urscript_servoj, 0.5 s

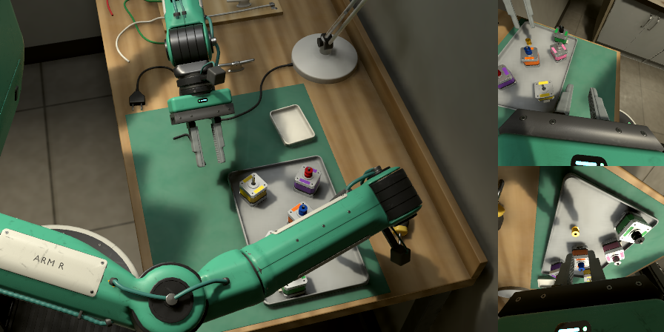R joints 73 13 -70 50 -88 98 76, 703 -70 81, -33 28 -90, -65 -76 0, 25. L joints 78 50 -96 126 68 -33 16, 480 38 128, 22 -73 -65, -93 -36 10, 28. Torso joints 623. Base. Camera 568 -699 1087, -1 60 -80, 100 4 1
servoj([1.2776, 0.2249, -1.2260, 0.8682, -1.5324, 1.7018, 1.3298]) # right
rq_move(196) # right
servoj([1.3552, 0.8693, -1.6759, 2.2077, 1.1782, -0.5825, 0.2768]) # left
rq_move(189) # left
set_torso([0.623])
set_base([0.000, 0.000, 0.0000])

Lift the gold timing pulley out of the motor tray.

servoj([1.2715, 0.1926, -1.2372, 0.7986, -1.5462, 1.6806, 1.2823]) # right
servoj([1.4227, 0.9927, -1.7303, 2.2380, 1.6010, -0.4943, -0.2207]) # left
rq_move(196) # left
set_base([0.000, 0.000, 0.0004])
